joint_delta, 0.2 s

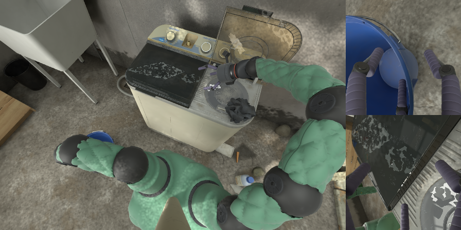R joints -11 33 14 89 42 46 101, 554 88 829, 0 76 -65, 86 -33 -38, 102. L joints 102 66 41 57 107 40 -12, 64 560 247, 53 24 -82, 31 -95 -8, 71. Torso joints 11. Camera 28 28 1459, 38 17 -91, 41 -91 0

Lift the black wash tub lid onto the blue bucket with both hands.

L505470511523499503495500
